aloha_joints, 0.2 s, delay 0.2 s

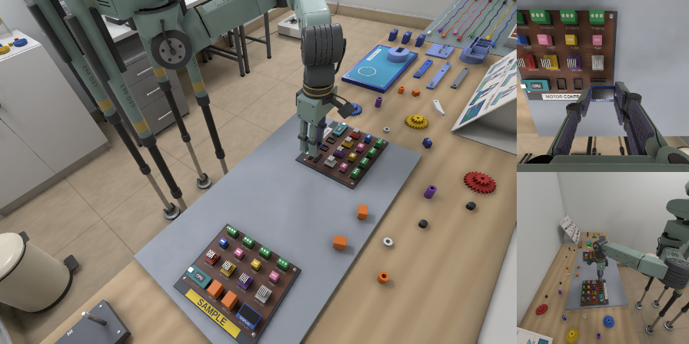R joints -60 104 88 111 76 86 -49, 685 22 81, 0 -1 -100, -5 -100 1, 39. Torso joints 613. Base. Camera 931 -442 570, -47 47 -75, 78 61 -10
[-1.041, 1.810, 1.537, 1.938, 1.330, 1.509, -0.849, 0.32, 0.613, 0.000, 0.000, 0.000]

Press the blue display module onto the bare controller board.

[-1.056, 1.801, 1.553, 1.937, 1.346, 1.502, -0.831, 0.24, 0.613, 0.000, 0.000, 0.000]
